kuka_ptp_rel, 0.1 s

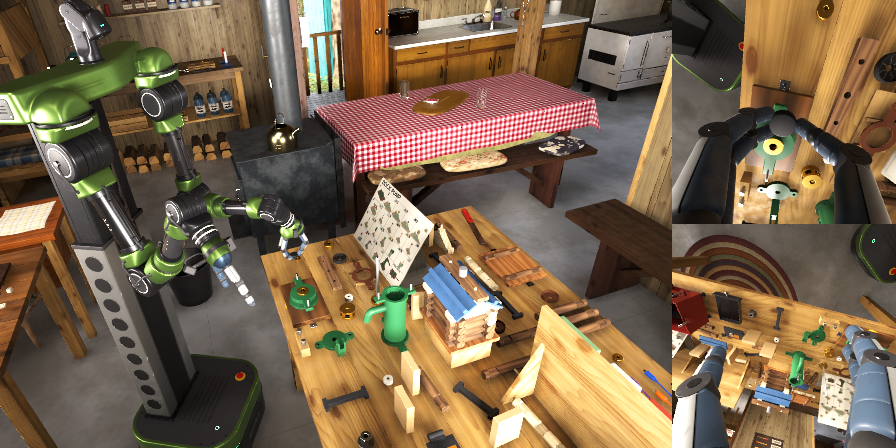R joints 17 13 134 -13 -95 -156, 522 -368 447, 29 0 -96, -69 69 -21, 126, tips 0 -75 146, 12 74 147, -12 74 147. L joints -15 -2 103 -31 -77 -130, 484 173 160, -5 3 -100, 82 58 -3, 21, tips 0 20 145, 12 -19 147, -12 -18 147. Torso joints 794. Base. Camera 978 -1189 1190, -20 82 -54, 98 19 -7

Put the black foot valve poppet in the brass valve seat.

L: PTP_REL {A1 -1.59, A2 1.29, A3 -2.81, A4 0.05, A5 2.21, A6 0.15}
L: GRIP(6.3)
